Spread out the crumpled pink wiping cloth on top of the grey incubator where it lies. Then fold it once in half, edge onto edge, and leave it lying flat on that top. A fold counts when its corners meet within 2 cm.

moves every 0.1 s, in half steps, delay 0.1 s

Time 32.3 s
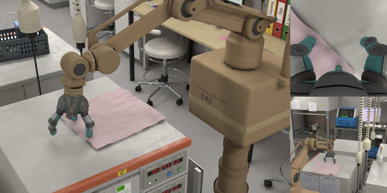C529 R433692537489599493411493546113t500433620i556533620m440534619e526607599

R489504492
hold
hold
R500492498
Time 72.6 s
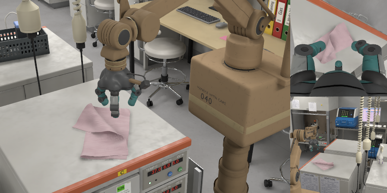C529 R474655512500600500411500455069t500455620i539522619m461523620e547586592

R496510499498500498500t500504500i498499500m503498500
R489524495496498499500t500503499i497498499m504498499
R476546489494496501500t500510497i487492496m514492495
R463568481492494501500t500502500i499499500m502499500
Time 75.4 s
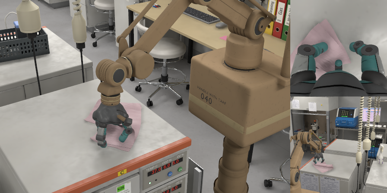C529 R467692524494599487401493492059t500460619i535520619m465520620e540592594

R511508551500536502500t500495501
R511508551500536502500
R511508549502534502500
R510508545502532502500
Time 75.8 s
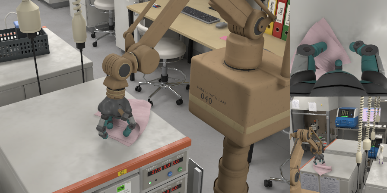C529 R469692534491599488402493518061t500458620i535520619m465520620e542585598

R510508541500530502500
R510508539500528502500t500498501
R510508539502526502500
R514508538502520502500t500499501
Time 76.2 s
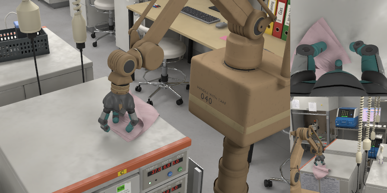C529 R472692543489599491409494541061t500458620i535520619m465520620e544580603

R521508537
R528508540t500499501m497502501
R535508546
R540508551
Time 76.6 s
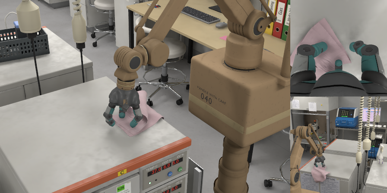C529 R477692551489599491411494544059t500460620i535520619m465520620e546575606

R542508553t500498501
R542508555
R542508553
R539508547
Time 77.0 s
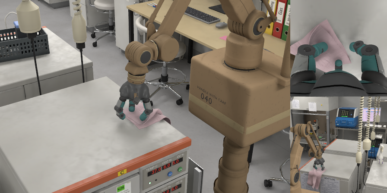C529 R485692561489599491411494544059t500460620i535520619m465520620e550571610

R534508542
R525508531t500497501
R512508516
hold
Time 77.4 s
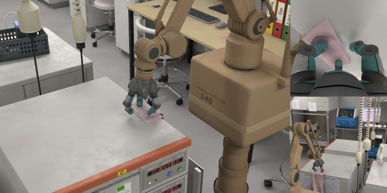C529 R491692568489599492411493544059t500460620i535520619m465520620e553567614

Rt500496501
hold
hold
hold
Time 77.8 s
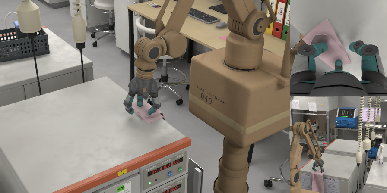C529 R491692568489599492411494544059t500460619i535520619m465520620e553567614

Rm496502501
hold
hold
hold
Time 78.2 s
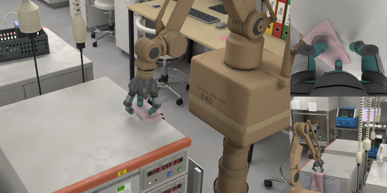C529 R491692568489599492411493544060t500460619i535520619m465520620e553567614

hold
Rt500496501
hold
Rt500495502
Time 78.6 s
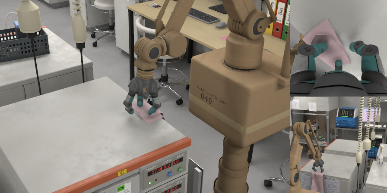C529 R491692568489599492411493544060t500460619i535520619m465520620e553567614

Rm497502501
hold
hold
hold
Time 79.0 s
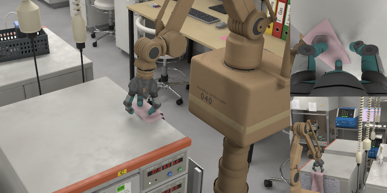C529 R491692568489599492411494544060t500460620i535520619m464521620e553567614

Rt500495501
Rm498501501
hold
hold
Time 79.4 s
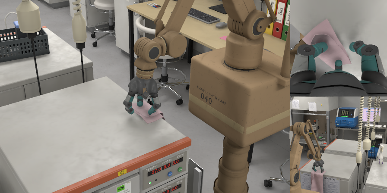C529 R491692569489599492411494544060t500460620i535520619m465520620e553567614

hold
hold
hold
hold
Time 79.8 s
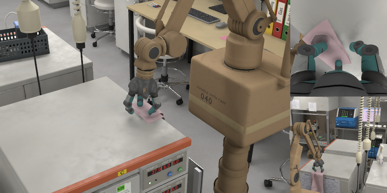C529 R491692569489599492411494544060t500459620i535520619m465520620e553567614

hold
hold
hold
R482508488m498501501
R464508477503500504500
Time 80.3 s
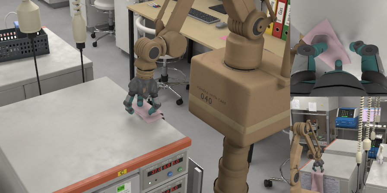C529 R491692568489599492411494544060t500459620i535520619m465520620e552567614

R453508470
R451508467
R447508465t500499501m499500501
R444508463t500500501
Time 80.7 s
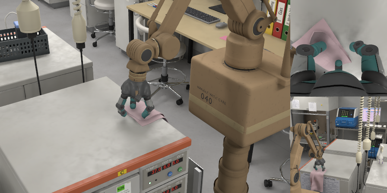C529 R482691563489599493410493544063t500457620i535520619m464521620e548571611

R440508460
R438508458t500501500
R433508457t500501500m500500499
R433508457t500501500
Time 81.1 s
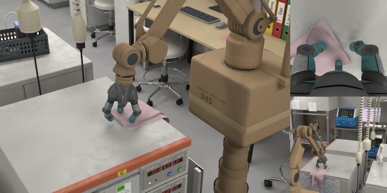C529 R470691555489599493410493544062t500458620i535520619m464521620e543578607

R433508455t500501500
R433508455
R435508457m501500500
R436506459
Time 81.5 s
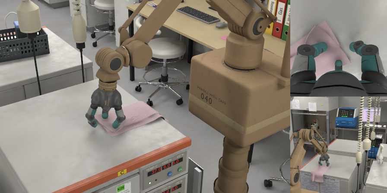C529 R459692547489599493410493544060t500460619i535520619m464521619e538585603

R440506460
R442506462
R447506465t500499501
R449506467
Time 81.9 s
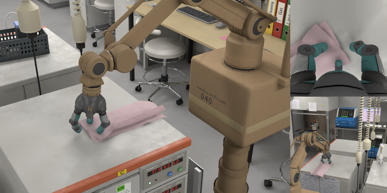C529 R447692539489599493410493544059t500460619i535520619m465520619e532596600

R453506468
R458506472
R473506482
Rm500500501
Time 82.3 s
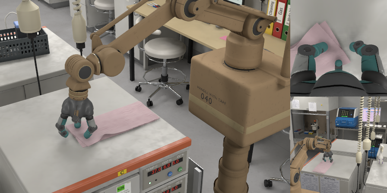C529 R437692533489599493410493544059t500460620i535520619m465520619e527607597

Rt500498501
R498506498
hold
R498504498
R500488500
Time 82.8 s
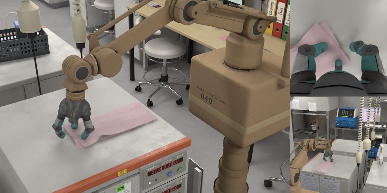C529 R436692532488599493411493544059t500460620i535520619m465520620e527609596

R504466499
R516438500500496500500t500499500
R532416499502490500500t500500499m499500499
R556414498504482497500t500497499i504502500m496502499
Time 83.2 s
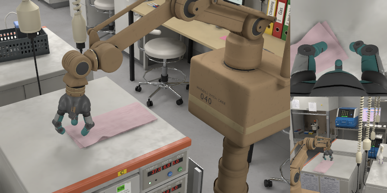C529 R438683531488599493410492542061t500458620i535520619m465520620e530601597

R576420495506478497500t500493499i507504500m493504499
R588426494507474495500t500490500i509505500m491505500
R592428493507472495500t500489500i510506500m490506500
R592432495505472495500t500489500i511506500m490506500
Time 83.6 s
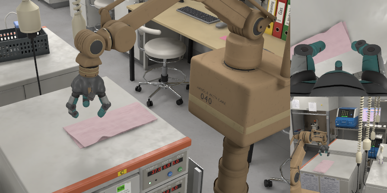C529 R454666530492600495404493526076t500451620i541524620m458524620e541584600

R590434495505470493500t500489500i511506500m489506500
R586436496505472493500t500488500i511506500m489506500
R576442495505474493500t500488500i511506500m489506500
R558456496505476495500t500488500i511506500m489506500
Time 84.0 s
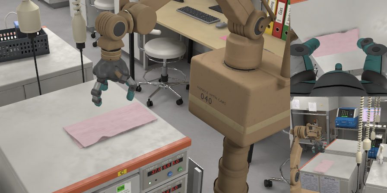C529 R470654530496600497400496508100t500439620i552530620m448530620e550575603

R538472499503478495500
R518486499501488496500
hold
hold
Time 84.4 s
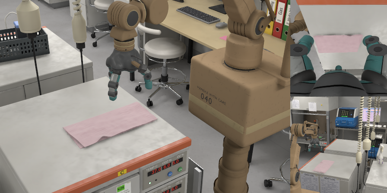C529 R480647529499600499400499493123t500428620i562536620m438536620e555570604

R500500500500500500500
hold
hold
R500500500
